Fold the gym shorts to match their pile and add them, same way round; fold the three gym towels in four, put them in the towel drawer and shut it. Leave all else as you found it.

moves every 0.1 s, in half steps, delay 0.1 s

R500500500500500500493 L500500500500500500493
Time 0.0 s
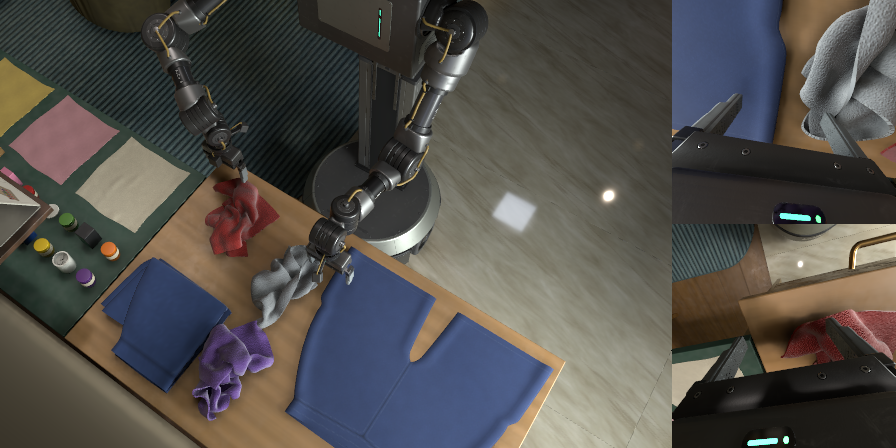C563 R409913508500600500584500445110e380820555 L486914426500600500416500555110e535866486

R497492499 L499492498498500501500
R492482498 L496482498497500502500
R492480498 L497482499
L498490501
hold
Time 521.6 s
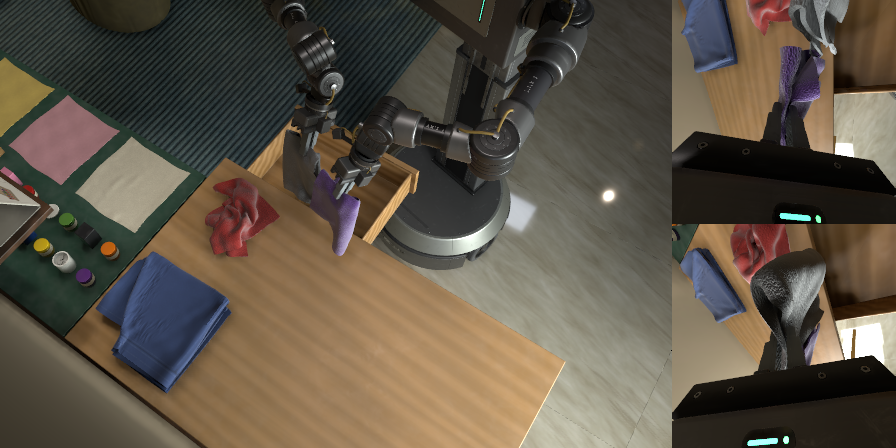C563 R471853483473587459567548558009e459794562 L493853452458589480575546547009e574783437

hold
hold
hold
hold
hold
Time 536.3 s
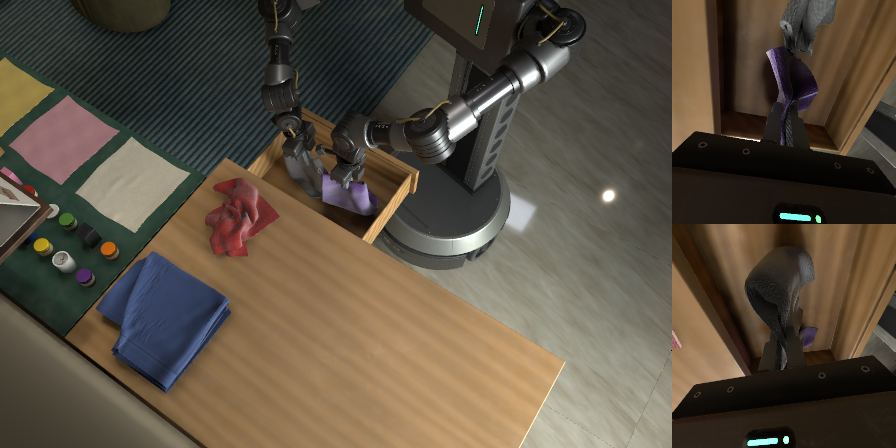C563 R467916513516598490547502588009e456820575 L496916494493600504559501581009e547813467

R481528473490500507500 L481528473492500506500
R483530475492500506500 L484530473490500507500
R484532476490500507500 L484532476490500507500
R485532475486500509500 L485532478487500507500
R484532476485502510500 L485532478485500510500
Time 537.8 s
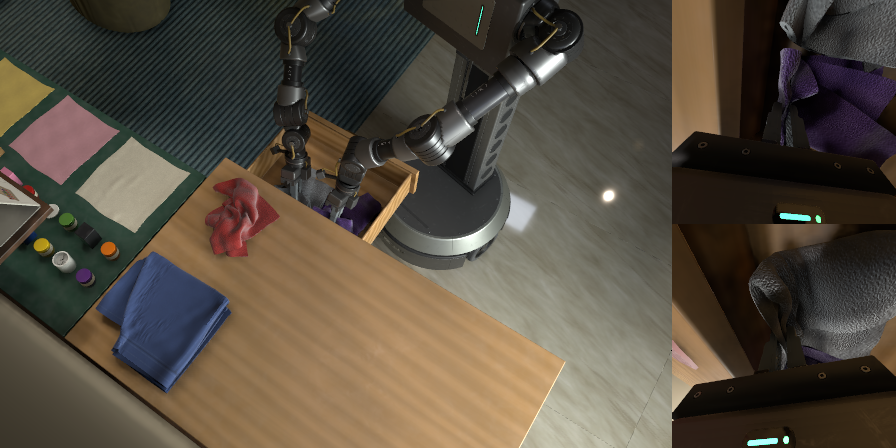C563 R457942498491587452540547578009e465841580 L486942479468588465552547571009e551838482

R497524494485500510500 L497524494485500510500e516534521
R499518496487500507500 L499518496489500509500e510526515
Le504514507
R500504500497500503500 L500504500
L500500500499500501500
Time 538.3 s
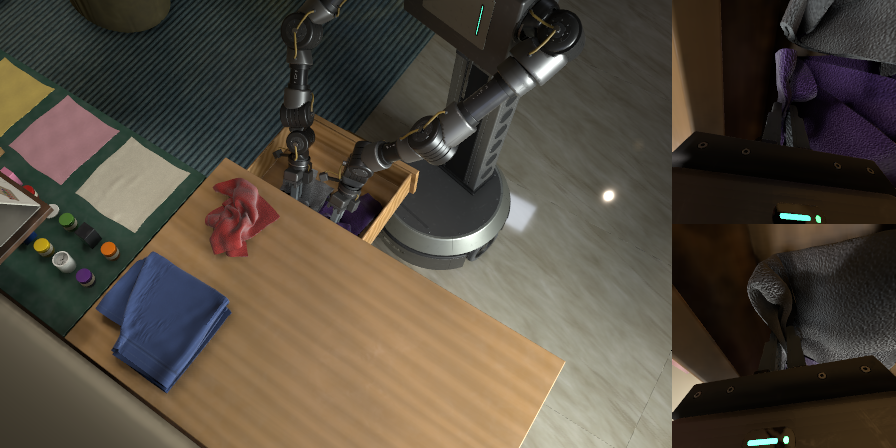C563 R456946497486583445537555574009e468845581 L486946478464583458549555567009e553844485

hold
R500498500496500501500
hold
R501500501499500501500
hold
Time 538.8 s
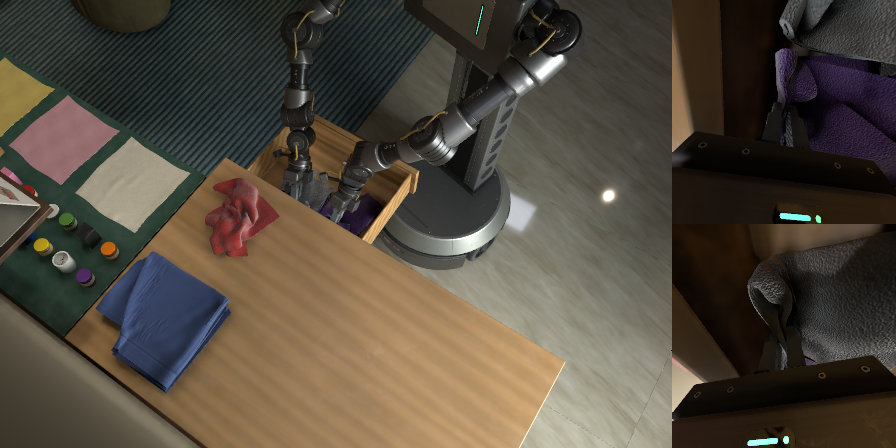C563 R456946497486582445537556574009e468846582 L486946478463583458549555567009e553844485

hold
hold
hold
L500500500497500500500
R500498500 L500498500
R501494501500500500500 L501494501500500500500
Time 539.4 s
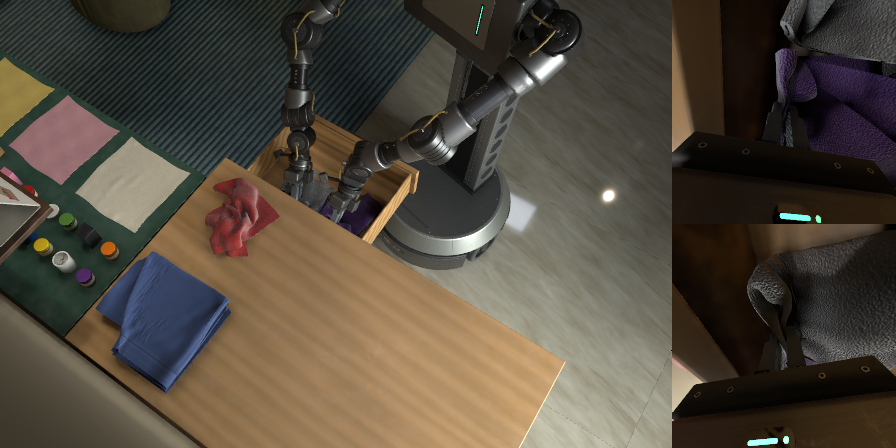C563 R457946497486582445537556574009e468846582 L486946478464583458549556567009e553844486

R503490503503500497500 L501490504504500499500
R503484506506500497500 L503486506506500497500
R503480506507500496500 L504482507507500496500
R504478507510500493500 L504478507510500493500
R504478507514500491500 L506478508514500491500
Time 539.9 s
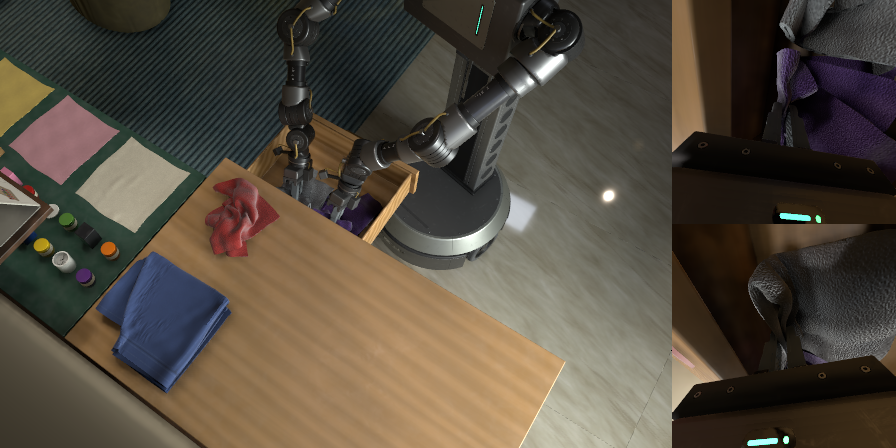C563 R458942499489586450539550577009e464842582 L487942479467586463551550570009e553841481

R504478507515500490500 L506480508515500490500
R503482506515500490500 L504482507515500490500
R503486506514500491500 L503484506514500491500
R503490503510500493500 L503492503508500494500
L501496501506500497500
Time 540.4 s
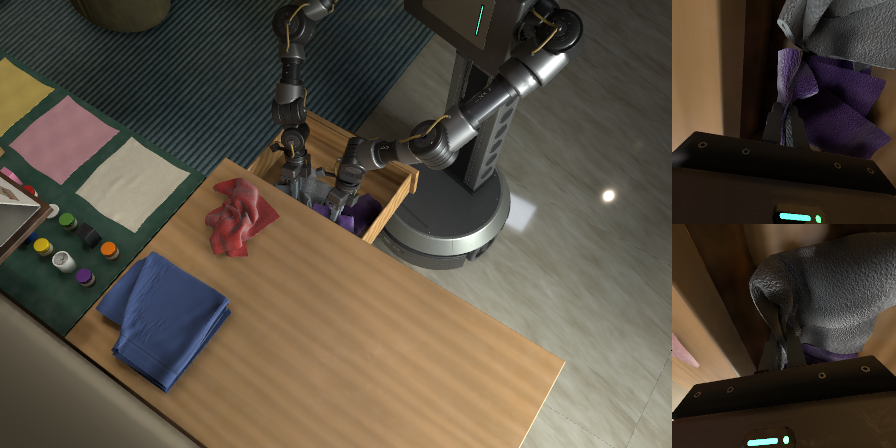C563 R458938500496591460543538582009e463837578 L488938481473592473554538575009e552837477

hold
R501500501503500500500 L500498500501500499500
hold
R500500500 L500500500501500499500
hold
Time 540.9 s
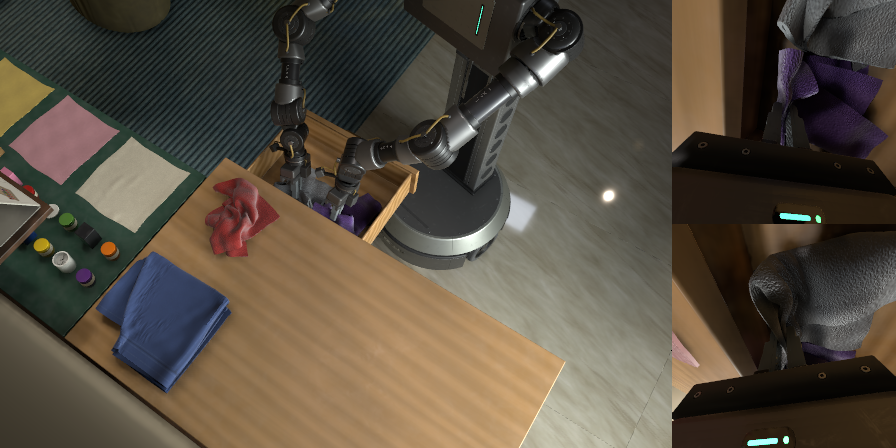C563 R458938500496592461543537582009e463836577 L488938481474593474555537575009e552837477

hold
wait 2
R500498500501500499510 L500498500500500500510
R500498500500500500511 L500498500500500500512
R500496500 L500496500
R501498501499498501510 L501496499500500500510
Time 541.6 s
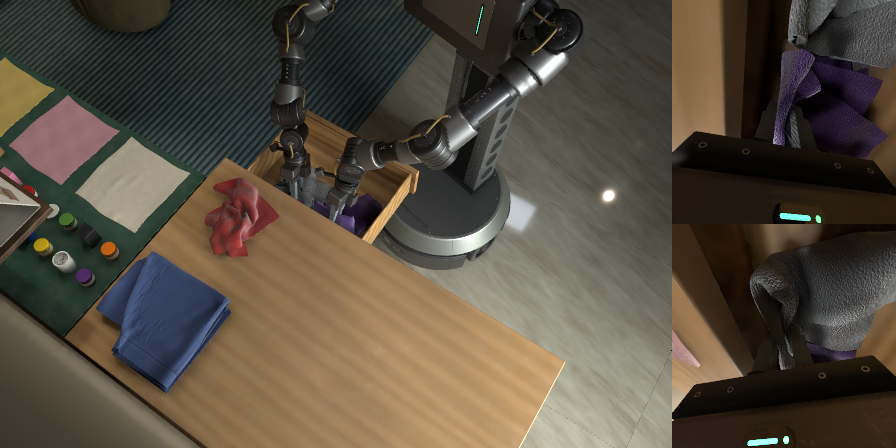C563 R458937500496592461543537582027e463836578 L488937481474593474555537575027e552836477

R500496500 L500496500
L500496500499500501500
R500498500
hold
hold
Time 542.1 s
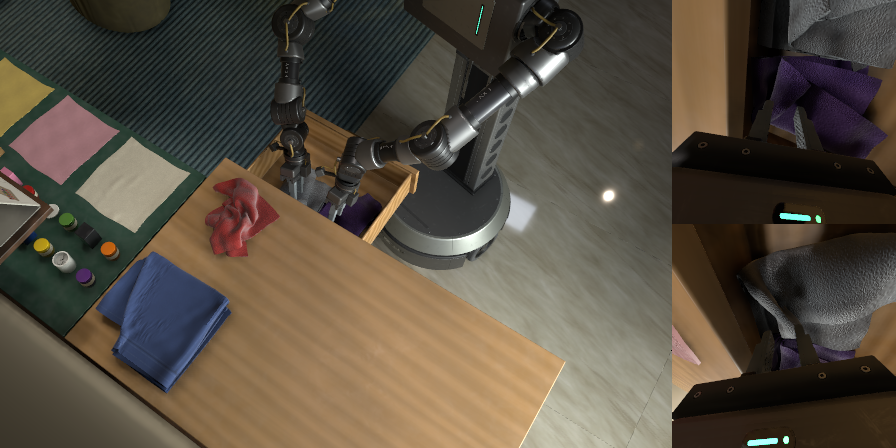C563 R458937500496592460542538583030e462836578 L488937481473592473554538575031e552836476

hold
hold
hold
R500492500 L500494500
R501486501 L500488500501500499500
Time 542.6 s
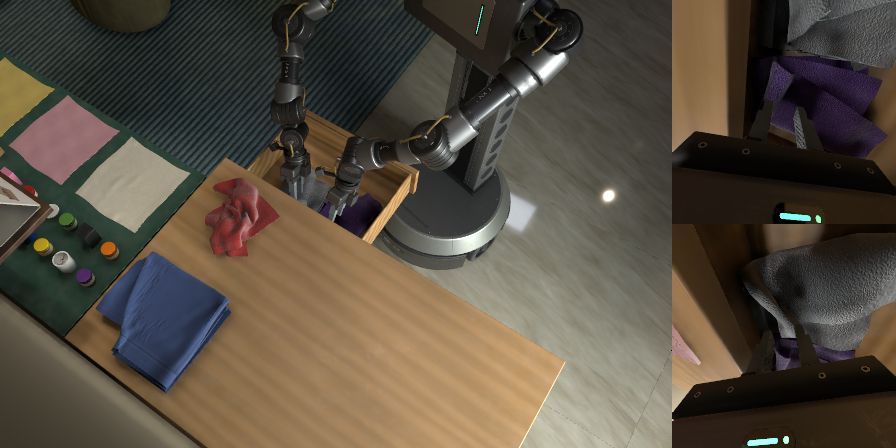C563 R458937500496592460542538583030e462836578 L488936481473593473554538575031e552836476

R501478501501502499500 L501478501
R501472501 L503472503503500497500
R500466503504500499500 L503468503504500499500
R503464506504500499503 L503466503504500499503
R504462504504500499500 L504466504503500497500
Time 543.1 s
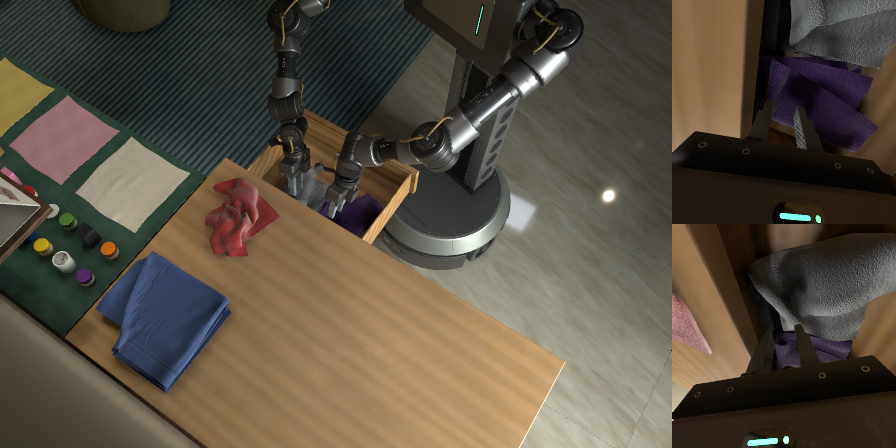C563 R459929501497592462543536583030e459831580 L488929481474594475555535576031e553832472

R504464507503500497507e483472503 L506466506504500496506
R503466511504500496500 L507464507506500497500
R503464514506500497503 L510464510504500499503e498476482
R506466514506500497500 L513466510503500497500
R506466517503500497503 L514466511503500497503
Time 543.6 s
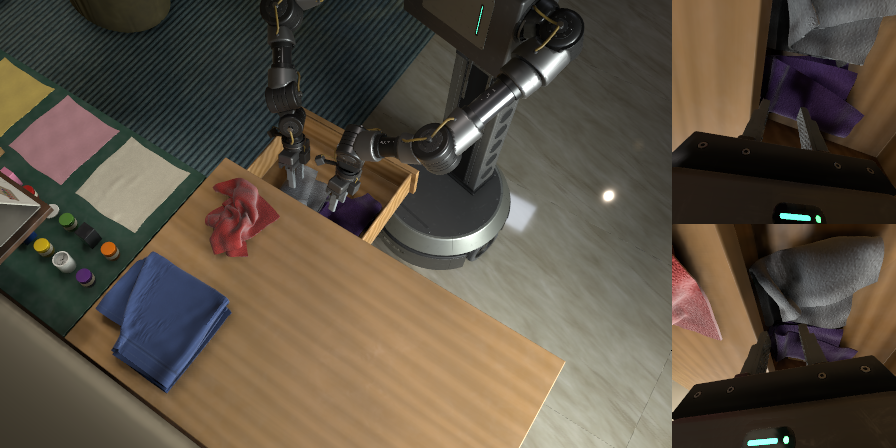C563 R460920503499594466544531584040e455824581 L490920483477595479556531577040e552826467

R505470518503500497500 L514470511504500496500
R504472515504500499500 L514472511
R504480513 L510478510504500499500
R504486510501500499500 L507486507
R503492506 L506494503
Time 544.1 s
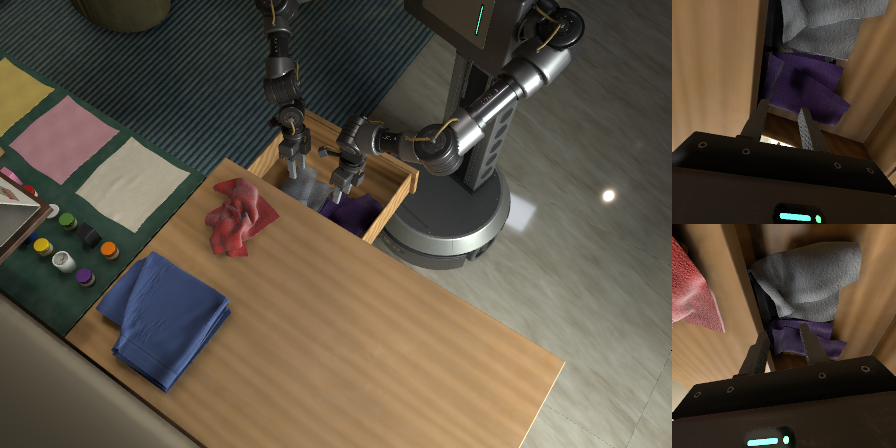C563 R461914507500595468544529585043e452821585 L493914486478596482556528578043e553823464

L501498501
hold
hold
R500500503501494501500 L503500503499506499500
R502500510501486504503 L507500507497512497503
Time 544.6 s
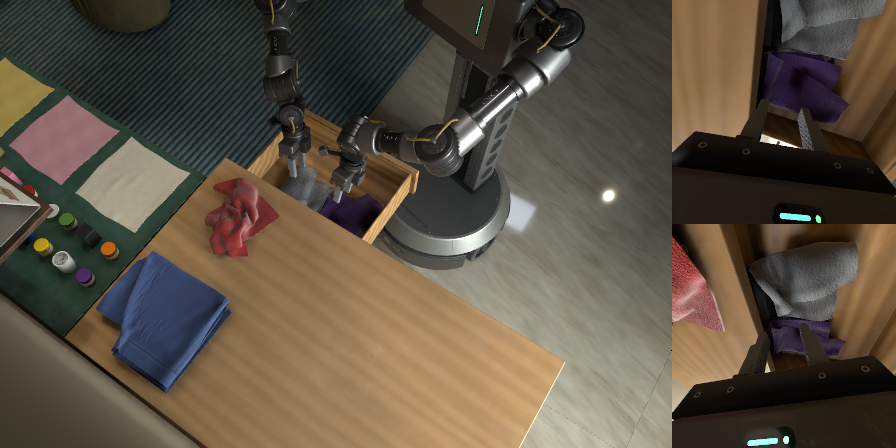C563 R461913508501595468543528586043e452820585 L494913486479596482558528577043e553823464

R502500516503480506500 L511498511497522494500
R502500521503474506500 L513498515497528494500
R502500524503468508500 L516500515497534494500
R502500527503464508500 L517502517496536493500
R503500525504464510500 L517502517496538493500
